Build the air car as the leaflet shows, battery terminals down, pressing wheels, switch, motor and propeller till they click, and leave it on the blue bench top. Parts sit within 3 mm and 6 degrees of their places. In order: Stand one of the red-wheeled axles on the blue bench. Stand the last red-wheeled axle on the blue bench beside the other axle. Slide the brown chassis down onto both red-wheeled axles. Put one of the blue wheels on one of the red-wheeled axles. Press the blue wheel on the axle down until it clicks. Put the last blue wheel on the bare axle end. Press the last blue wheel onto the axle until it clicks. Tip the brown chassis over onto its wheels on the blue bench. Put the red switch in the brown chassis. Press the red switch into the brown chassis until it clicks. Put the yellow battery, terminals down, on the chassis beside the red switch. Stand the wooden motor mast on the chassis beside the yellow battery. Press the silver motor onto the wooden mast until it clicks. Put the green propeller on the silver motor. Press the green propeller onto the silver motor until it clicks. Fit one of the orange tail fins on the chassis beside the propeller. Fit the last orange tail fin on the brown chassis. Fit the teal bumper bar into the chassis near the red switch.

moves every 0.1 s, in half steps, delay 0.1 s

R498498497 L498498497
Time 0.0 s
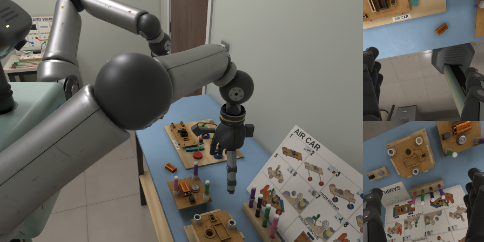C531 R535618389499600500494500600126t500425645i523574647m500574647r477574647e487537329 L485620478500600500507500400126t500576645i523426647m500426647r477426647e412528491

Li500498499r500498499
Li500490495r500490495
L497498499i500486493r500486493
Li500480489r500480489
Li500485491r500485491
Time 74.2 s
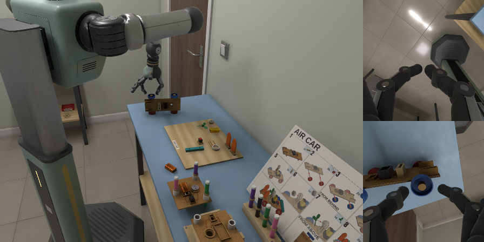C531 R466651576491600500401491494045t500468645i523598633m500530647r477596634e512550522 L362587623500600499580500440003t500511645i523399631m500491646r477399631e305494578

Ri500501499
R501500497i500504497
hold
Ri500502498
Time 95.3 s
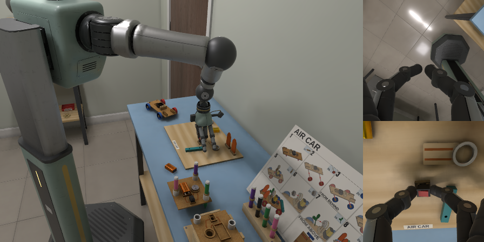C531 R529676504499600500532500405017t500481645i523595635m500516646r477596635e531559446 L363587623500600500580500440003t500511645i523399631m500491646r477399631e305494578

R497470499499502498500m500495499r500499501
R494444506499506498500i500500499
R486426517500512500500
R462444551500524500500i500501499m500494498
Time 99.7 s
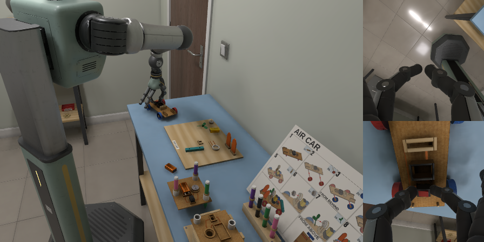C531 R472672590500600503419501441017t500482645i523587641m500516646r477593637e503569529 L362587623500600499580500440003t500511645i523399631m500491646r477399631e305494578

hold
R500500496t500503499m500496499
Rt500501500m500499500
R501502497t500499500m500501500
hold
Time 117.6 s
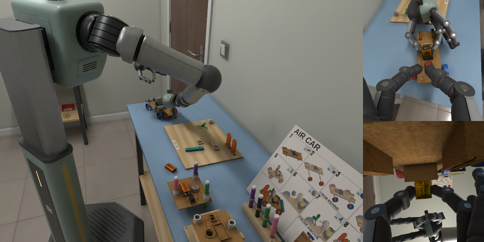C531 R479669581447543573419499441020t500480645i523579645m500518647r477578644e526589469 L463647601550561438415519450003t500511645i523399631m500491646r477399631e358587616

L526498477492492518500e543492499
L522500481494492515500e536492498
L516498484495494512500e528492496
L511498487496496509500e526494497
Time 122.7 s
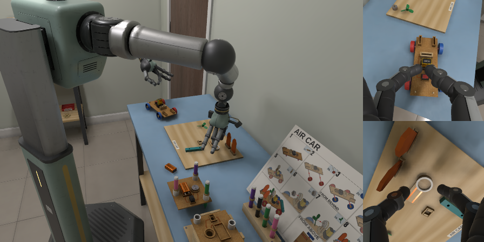C531 R547670493500600500444500417042t500470645i523601631m500529646r477601631e528558434 L470648595544564437418501443003t500511645i523399631m500491646r477399631e369585615

hold
R498496501
R497496502
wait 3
R495504498
R492514498500502500500
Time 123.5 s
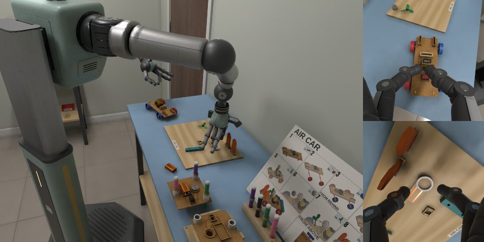C531 R547670493500600500444500417042t500470645i523601631m500529646r477601631e528558434 L470648595544564437418501443003t500511645i523399631m500491646r477399631e369585615

R490524499
R493530499
R496526500501500502500
R496520497
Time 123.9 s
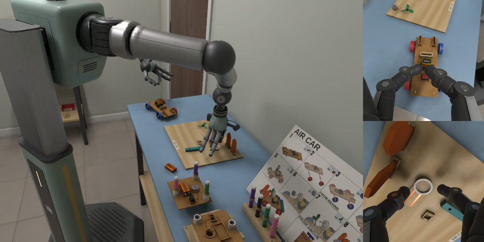C531 R546675493500600500443500418042t500470645i523601631m500529646r477601631e529560436 L470648595544564437418501443003t500511645i523399631m500491646r477399631e369585615

hold
hold
hold
Rt500504500i500502498m500497500r500502498
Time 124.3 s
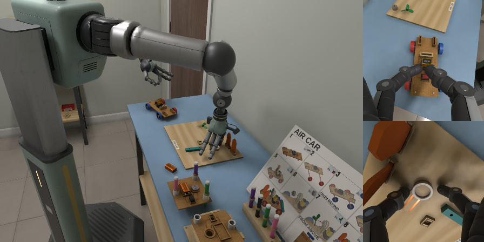C531 R546678493499600500443499418042t500470645i523601631m500529646r477601631e529560437 L470648595544564437418501443003t500511645i523399631m500491646r477399631e369585615

Rt500505500m500494500
Rt500505500m500491500
Rt500505500m500496500
Rt500505500m500496500
Rt500501500m500499500
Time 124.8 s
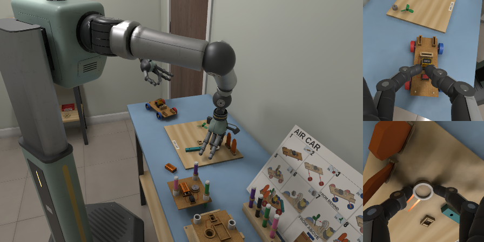C531 R546678493499600500443499418031t500474645i523600632m500522646r477600631e529560437 L470648595544564437418501443003t500511645i523399631m500491646r477399631e369585615

Rt500503499i500501499m500494499r500501499
Ri500498501m500493498r500498502
R495498496t500504499i500497503m500492498r500496503
R495498487i500497502r500496503
R492498473t500505499i500499501r500497503
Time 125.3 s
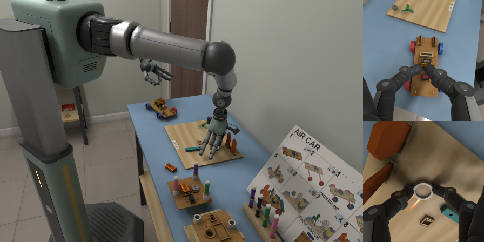C531 R546678492499600500443499418028t500476645i523596635m500521646r477597634e529560437 L470648595544564437418501443003t500511645i523399631m500491646r477399631e369585615

R490498462i500498501r500495503
R489498456i500497502r500496503
R488498454r500499501
R490498457i500496502
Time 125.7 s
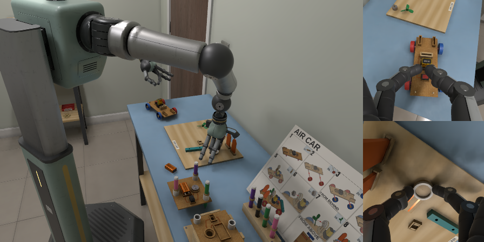C531 R544678484499600500443500418028t500476645i523593637m500521646r477590639e526560430 L470648595544564437418501443003t500511645i523399631m500491646r477399631e369585615

R492498470
R494498481i500496502
hold
hold
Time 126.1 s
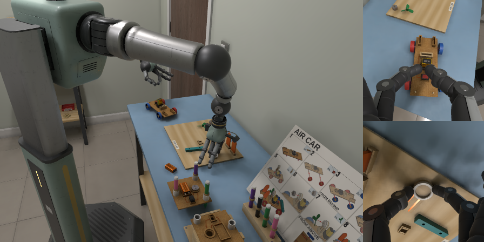C531 R543678478499600500443500418028t500476645i523588639m500521646r477593637e524559424 L470648595544564437418501443003t500511645i523399631m500491646r477399631e369585615

hold
Rt500502499m500497499
Rt500499500m500499500
Rm500501500
Rt500499500
Rt500499500m500501500
Rt500498500m500501500
Rt500495500m500504500
Rt500496500
Ri500507495m500504500r500504497
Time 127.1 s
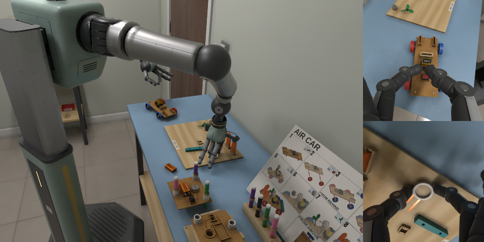C531 R543678478499600500443499418034t500473645i523588640m500524647r477593637e524559424 L470648595544564437418501443003t500511645i523399631m500491646r477399631e369585615

Rt500499500i500510494r500505496
R497494499i500512492r500505496
R497484499i500508494r500504496
R499468498499504498500i500504496r500504496
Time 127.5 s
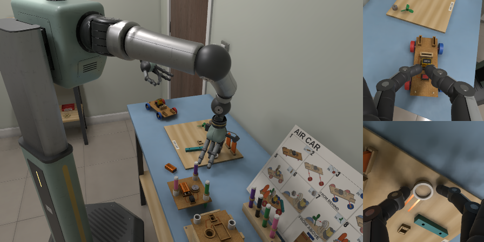C531 R543678478499600500443499418040t500470645i523598633m500527647r477597634e524559424 L470648595544564437418501443003t500511645i523399631m500491646r477399631e369585615

R499452498499510498500i500502498r500504496
R498458501500524500500i500503497r500503498
R496480500500542500500r500502498
R498496501500554500500r500504496
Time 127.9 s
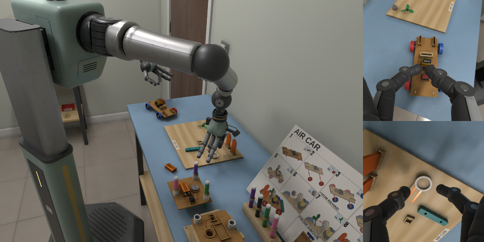C531 R543670478499600500436500423040t500470645i523599632m500528647r477597634e522558421 L470647595544564437418501443003t500511645i523399631m500491646r477399631e369585615

R500502500500558500500r500504496
R500504500500556500500
R497502499500546500500
R497500499500534500500r500501499
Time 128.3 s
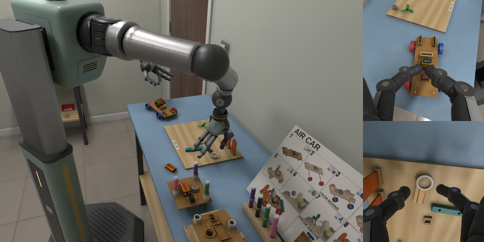C531 R543671478499600500410499456040t500470645i523600632m500528647r477601630e522558421 L470648595544564437418501443003t500511645i523399631m500491646r477399631e369585615

R497498499499522498500
R497498499499512498500
hold
hold
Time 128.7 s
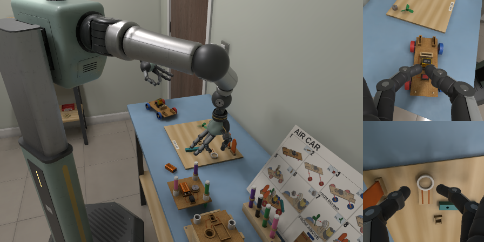C531 R543671478500600499404500474040t500470645i523600632m500528647r477602629e522558421 L470648595544564437418501443003t500511645i523399631m500491646r477399631e369585615

R496504500503504501500
R493512499503506501500
R492524498501506502500
R493532499500504500500
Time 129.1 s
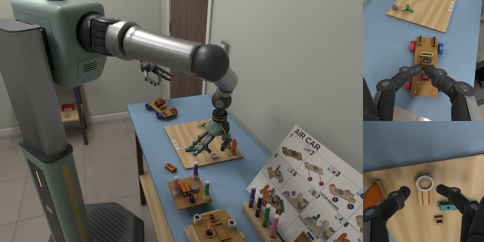C531 R543672478499600501403499476040t500470645i523600632m500528647r477602629e522558421 L470648595544564437418501443003t500511645i523399631m500491646r477399631e369585615

R496528500
R497520499 L497498499
R497510499e509496511
hold
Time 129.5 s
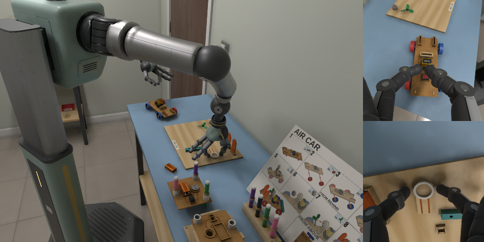C531 R542678478499600500402499478040t500470645i523600632m500528647r477602629e523560424 L470648595544564437418501443003t500511645i523399631m500491646r477399631e369585615

R497500499
hold
Rt500502500i500503497m500499500
Rt500505500m500495500
Rt500506500
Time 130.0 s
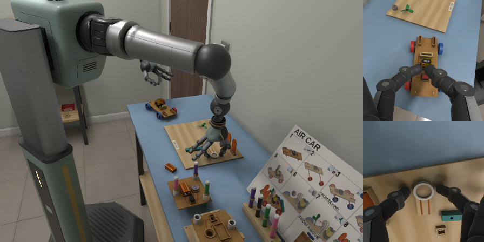C531 R542679478499600501402500478040t500470645i523600632m500528646r477602629e524559425 L470648595544564437418501443003t500511645i523399631m500491646r477399631e369585615

hold
Rt500505500m500495500
Rt500505500
R495500498t500506500m500495500
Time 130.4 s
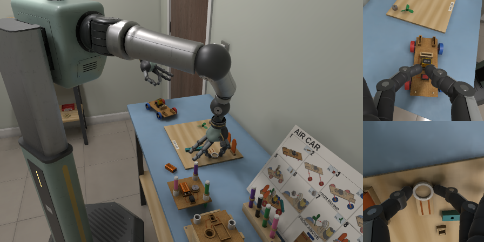C531 R542679479500600501402500478031t500474645i523599632m500522647r477602629e524559424 L470647595544564437418501443003t500511645i523399631m500491646r477399631e369585615

Rt500503499i500503497m500497499r500500501
Rt500505498i500501499m500493497r500497503
Ri500498502r500494505
Rt500507498i500497503m500492498r500494505
Ri500497503r500494505
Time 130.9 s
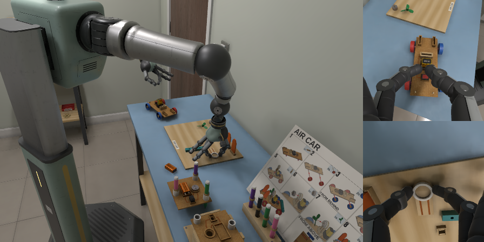C531 R542679479500600501402500478028t500475645i523597634m500520646r477600631e524559424 L470648595544564437418501443003t500511645i523399631m500491646r477399631e369585615

R495498498i500497502r500494505
R495488498t500506499r500493505
R497472499501502502500t500505499i500498502m500494498
R498446501503504501500t500504499i500497502m500495498r500498501
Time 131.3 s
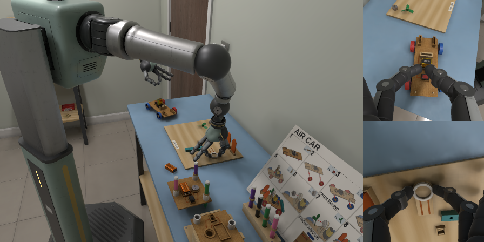C531 R542678478499600500402499478028t500476645i523593637m500521646r477593637e523559424 L470648595544564437418501443003t500511645i523399631m500491646r477399631e369585615

R498422501504508503500i500498501m500495499r500499500
R494402506507518508500i500501499
R488398516510530515500i500500499
R476428536514542522500
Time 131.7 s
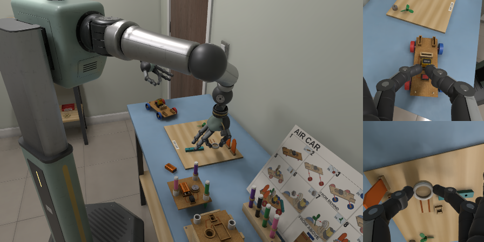C531 R542663479496600504401497485028t500476645i523591638m500522647r477589639e519556416 L470647595544564437418501443003t500511645i523399631m500491646r477399631e369585615

R463462557517552527500i500498501m500493498
R455488568518556529500t500505499i500498502m500492498r500499501
R454498569517556531500i500497502m500491497r500498502
R451500568515554535500i500496503r500497502
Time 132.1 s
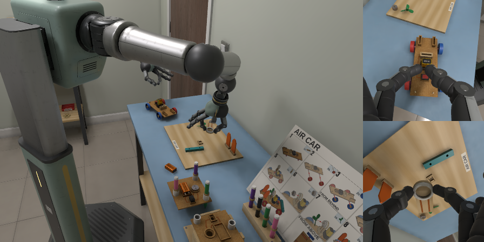C531 R535652490483597520404479520028t500476645i523590638m500521647r477589639e518556414 L470648595544564437418501443003t500511645i523399631m500491646r477399631e369585615

R449500569514554538500i500496502r500496502
R450500571513552541500r500498501
R452502570510550543500i500498501r500498501
R452502570508550544500
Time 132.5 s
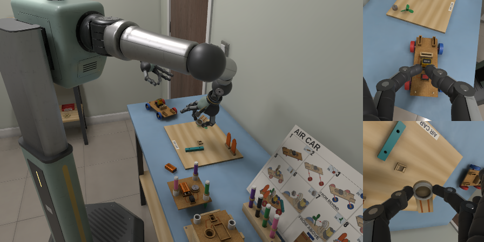C531 R525653506469587539428452551028t500476645i523585641m500521646r477586641e519556417 L470647595544564437418501443003t500511645i523399631m500491646r477399631e369585615

R452502570507548546500
R450502571505544550500
R451502568503542551500
R451502568501540552500e521514541
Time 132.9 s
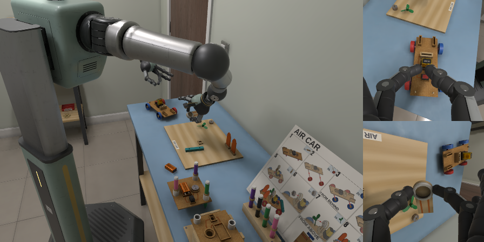C531 R515653522458572555470432567028t500476645i523585642m500521646r477585642e522558422 L470647595544564437418501443003t500511645i523399631m500491646r477399631e369585615

R452502570501538555500e524514551
R455500571499534556500
R452502570498530558500
R447504570495528562500
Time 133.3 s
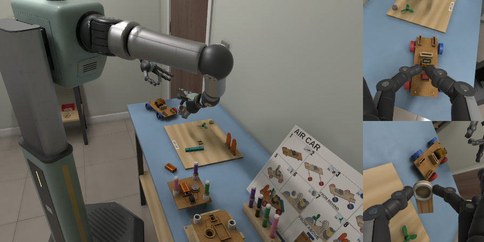C531 R505653538449554567517430569028t500476645i523585642m500521646r477585642e527561432 L470648595544564437418501443003t500511645i523399631m500491646r477399631e369585615

R447502570495526562500
R450502571495524562500
R450502571494520563500
R452502570492516564500
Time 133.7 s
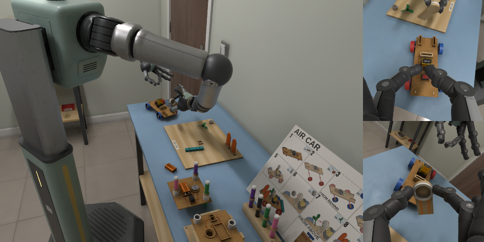C531 R495653554443531576559451564028t500476645i523585642m500521646r477585642e529573445 L470647595544564437418501443003t500511645i523399631m500491646r477399631e369585615

R450502571492512564500
R455502564493510557500
R464504550494508547500e474564544
R477512529497506531500
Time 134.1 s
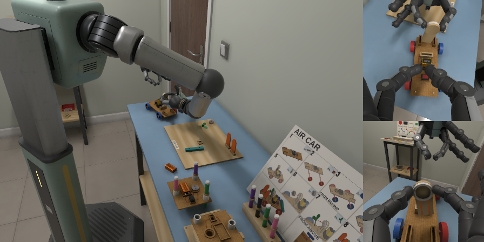C531 R486654569441509580579486560028t500476645i523585642m500521646r477585642e526589456 L470648595544564437418501443003t500511645i523399631m500491646r477399631e369585615

R490520510500502516500m500494498
R498514501t500504499i500502499m500495499r500502499
Ri500504498r500504498
Rr500504497
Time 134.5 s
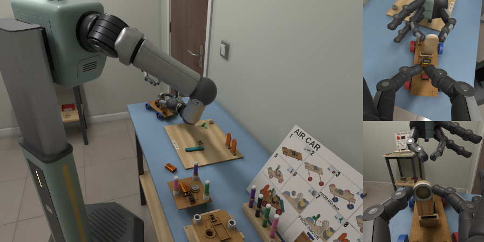C531 R483657573442501581581500558028t500476645i523585642m500521646r477585642e522597460 L470648595545564437418501443003t500511645i523399631m500491646r477399631e369585615

Ri500503498r500504498
R497500499500502500500
R500502500498504501500
R503506501497504504500
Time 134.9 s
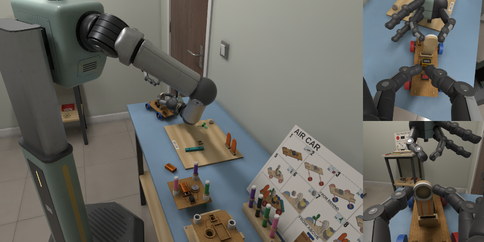C531 R483657573442501582582500558028t500476645i523589639m500521647r477590639e522597460 L470648595544564437418501443003t500511645i523399631m500491646r477399631e369585615

R503508501i500501499r500502499
R500510500500502500500
R498514501i500501499m500494498r500503498
R497516499r500503497
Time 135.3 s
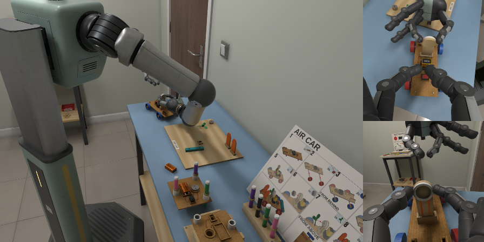C531 R484659573444501583583502556028t500476645i523590639m500521647r477593638e521598460 L470647595545564437418501443003t500511645i523399631m500491646r477399631e369585615

R497516499
R499516498
hold
R497502499
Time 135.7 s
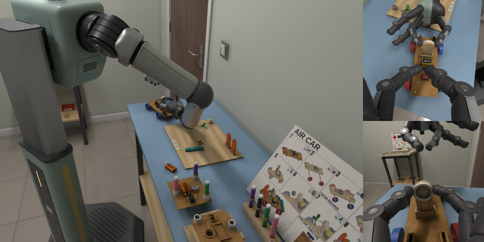C531 R484663573444501583583502556028t500476645i523590638m500521647r477592638e519601461 L470647595545564437418501443003t500511645i523399631m500491646r477399631e369585615

hold
hold
R497500499t500503499m500496499r500504497
Rt500501500m500499500r500501499
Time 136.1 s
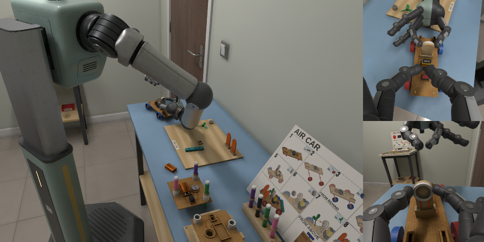C531 R484663573444501583583502556028t500476645i523590638m500521647r477591639e519602462 L470647595545564437418501443003t500511645i523399631m500491646r477399631e369585615

R497500499t500499500m500501500r500501500
R499502498
R499500498t500499500
R499496498t500499500m500501500r500501500 L498500497
